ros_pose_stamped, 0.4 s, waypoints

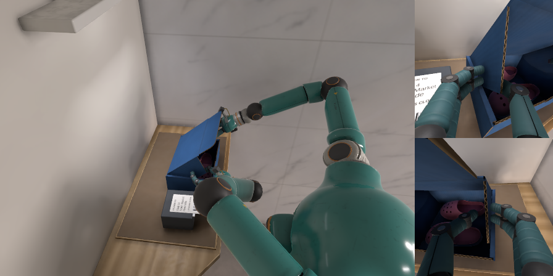R 562 -375 147, 79 35 -50, 39 -92 -4, 21, tips 0 -19 146, 12 19 147, -12 19 147. L 503 -163 125, 96 -13 -23, -11 -99 12, 0, tips 0 10 146, 12 -7 146, -12 -7 147. Base. Camera 168 449 901, 32 -69 -65, -91 -42 0
right_pose: {position: {x: 0.5617, y: -0.3750, z: 0.1473}, orientation: {x: -0.852, y: -0.160, z: -0.484, w: 0.117}}
right_gripper: {position: 0.0209}
right_thumb: {thumb_x: 0.0000, thumb_y: -0.0194, thumb_z: 0.1455}
right_index: {index_x: 0.0115, index_y: 0.0187, index_z: 0.1465}
right_middle: {middle_x: -0.0115, middle_y: 0.0186, middle_z: 0.1471}
left_pose: {position: {x: 0.5034, y: -0.1635, z: 0.1252}, orientation: {x: 0.786, y: -0.006, z: 0.613, w: 0.079}}
left_gripper: {position: 0.0000}
left_thumb: {thumb_x: 0.0000, thumb_y: 0.0097, thumb_z: 0.1456}
left_index: {index_x: 0.0115, index_y: -0.0066, index_z: 0.1459}
left_middle: {middle_x: -0.0115, middle_y: -0.0067, middle_z: 0.1466}
base: {forward: 0.0000, left: 0.0000, turn_left: 0.000}

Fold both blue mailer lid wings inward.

right_pose: {position: {x: 0.5517, y: -0.3796, z: 0.1540}, orientation: {x: -0.852, y: -0.161, z: -0.484, w: 0.117}}
right_gripper: {position: 0.0197}
right_thumb: {thumb_x: 0.0000, thumb_y: -0.0195, thumb_z: 0.1455}
right_index: {index_x: 0.0115, index_y: 0.0167, index_z: 0.1465}
right_middle: {middle_x: -0.0115, middle_y: 0.0170, middle_z: 0.1468}
left_pose: {position: {x: 0.5035, y: -0.1636, z: 0.1190}, orientation: {x: 0.789, y: -0.007, z: 0.609, w: 0.081}}
left_thumb: {thumb_x: 0.0000, thumb_y: -0.0049, thumb_z: 0.1386}
left_index: {index_x: 0.0115, index_y: -0.0019, index_z: 0.1445}
left_middle: {middle_x: -0.0115, middle_y: 0.0039, middle_z: 0.1425}
base: {forward: 0.0001, left: 0.0000, turn_left: 0.000}
